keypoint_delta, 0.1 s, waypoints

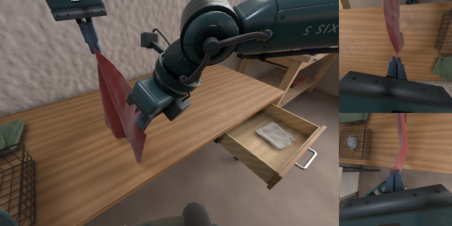R -54 217 230, -47 86 18, 60 16 79, 2. L -203 125 422, 5 100 4, -94 6 -33, 2. Base. Head 9 40. Camera 1306, 0 65 76, 100 0 0

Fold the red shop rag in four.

R478474493529515505526513495 L488516515505499478495501478 B500500500 E495500
